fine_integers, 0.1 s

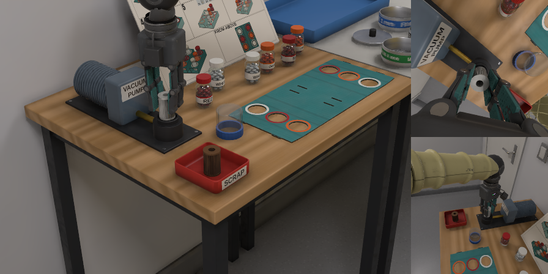R 935 51 89, 0 -1 -100, -90 -44 0, 30. Camera -9 778 697, 65 -57 -51, -67 -74 -3
93481,5081,8863,26614,-16592,44,2985

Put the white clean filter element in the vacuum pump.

93405,5059,8031,26623,-16601,52,2656
